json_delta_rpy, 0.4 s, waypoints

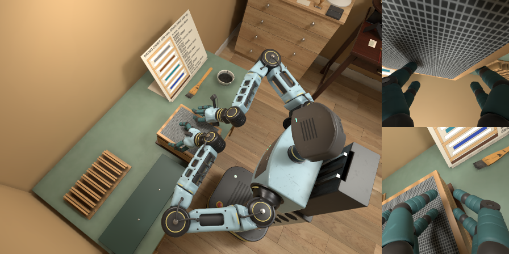R 482 -50 951, 79 -1 -62, -31 -87 -38, 24, tips 18 -20 131, 19 20 131, -19 21 131, -19 -20 131. L 487 104 953, 74 0 -67, -12 98 -14, 90, tips 18 53 130, 19 -53 131, -19 -53 131, -19 53 131. Base. Camera 247 437 1853, 22 -40 -89, -84 -55 4

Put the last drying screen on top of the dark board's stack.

{"right": {"position": {"x": -0.2, "y": 2.3, "z": -6.6}, "rotation": {"roll": 0.5, "pitch": 0.0, "yaw": 0.0}, "grip": 0.22, "thumb": {"thumb_x": 0.0, "thumb_y": 0.3, "thumb_z": 0.0}, "index": {"index_x": 0.0, "index_y": 0.2, "index_z": 0.1}, "middle": {"middle_x": 0.0, "middle_y": -14.3, "middle_z": -4.3}, "ring": {"ring_x": 0.0, "ring_y": -0.1, "ring_z": 0.0}}, "left": {"position": {"x": -0.2, "y": -1.4, "z": -6.8}, "rotation": {"roll": -0.4, "pitch": 0.0, "yaw": 0.2}, "grip": 0.67, "thumb": {"thumb_x": 0.0, "thumb_y": -9.0, "thumb_z": 2.0}, "index": {"index_x": 0.0, "index_y": -0.3, "index_z": -0.2}, "middle": {"middle_x": 0.0, "middle_y": -0.5, "middle_z": -0.2}, "ring": {"ring_x": 0.0, "ring_y": 0.3, "ring_z": 0.0}}, "base": {"forward": 0.1, "left": 0.0, "turn_left": 0.0}}
